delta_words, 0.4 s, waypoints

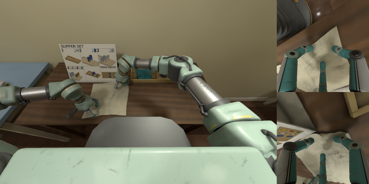R -146 558 457, -33 93 13, 48 28 -83, 59, tips 0 -36 146, 37 19 147, -31 18 146. L -300 568 244, 0 100 1, -100 0 -2, 57, tips 0 36 146, 32 -19 148, -31 -18 146. Base. Head 0 55. Camera 595, 0 83 56, 100 0 0

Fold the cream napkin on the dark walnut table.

R right 43 up 23 near 92 tipnear 7 ccw 4 tipright 20 close 3t500500500i495498499m500500500 L left 64 up 33 away 97 ccw 4 tipleft 1 close 1i499501499m500500500 B500500500
